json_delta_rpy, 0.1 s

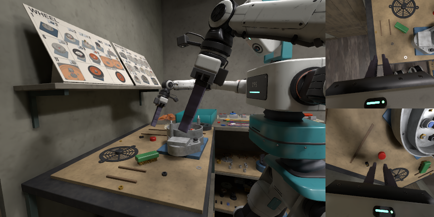R 638 -172 956, 33 27 -90, -36 92 15, 26. L 428 320 1063, 37 -6 -93, -14 -99 0, 17. Base. Camera 413 709 1153, 18 -98 -11, -98 -18 -3

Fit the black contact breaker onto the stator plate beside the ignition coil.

{"right": {"position": {"x": 19.3, "y": -4.7, "z": -10.6}, "rotation": {"roll": -0.8, "pitch": -3.1, "yaw": 5.3}}}
